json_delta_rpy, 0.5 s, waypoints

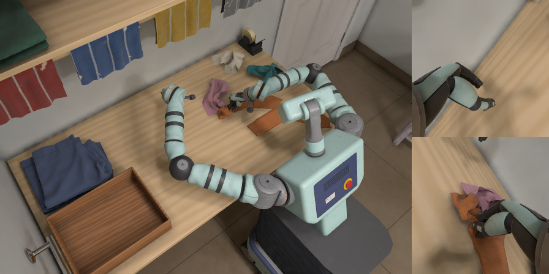R 588 8 815, 2 1 -100, 94 33 3, 0, tips 19 44 101, 20 56 108, 4 32 99. L 746 258 878, 8 0 -100, -98 17 -8, 37, tips 14 -15 105, 12 -63 104, 3 -65 105. Base. Camera -118 731 2052, 44 -35 -83, -60 -80 2

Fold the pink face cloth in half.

{"right": {"position": {"x": -0.7, "y": -1.3, "z": -8.8}, "rotation": {"roll": -0.7, "pitch": 0.9, "yaw": 0.0}, "thumb": {"thumb_x": -1.8, "thumb_y": 22.5, "thumb_z": -15.3}, "index": {"index_x": -5.5, "index_y": -37.5, "index_z": -16.8}, "middle": {"middle_x": 0.2, "middle_y": -1.3, "middle_z": -0.7}}, "left": {"position": {"x": -52.2, "y": -82.9, "z": -3.5}, "rotation": {"roll": 0.0, "pitch": 2.3, "yaw": -6.8}, "thumb": {"thumb_x": -0.2, "thumb_y": 0.0, "thumb_z": -0.1}, "index": {"index_x": -1.1, "index_y": -2.1, "index_z": -0.2}, "middle": {"middle_x": 0.9, "middle_y": 1.1, "middle_z": -0.1}}, "base": {"forward": 0.1, "left": 0.1, "turn_left": 0.0}}
